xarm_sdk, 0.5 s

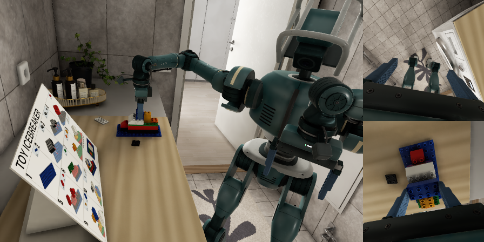R 237 -552 107, 0 -1 -100, -73 -68 1, 62. L 438 79 222, 0 0 -100, 0 -100 0, 110. Base. Camera 957 57 562, -78 -43 -45, -53 84 12
right.set_servo_cartesian([237.3, -552.5, 107.1, 179.6, 0.0, -47.0])
right.set_gripper_position(482)
left.set_servo_cartesian([438.0, 78.8, 222.4, 180.0, -0.1, 0.0])
left.set_gripper_position(850)
base.move(0.0, 0.0, 0.0)

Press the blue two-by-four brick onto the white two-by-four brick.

right.set_servo_cartesian([237.2, -552.7, 91.4, 179.8, 0.3, -47.0])
right.set_gripper_position(416)
base.move(-0.1, -0.3, 0.0)
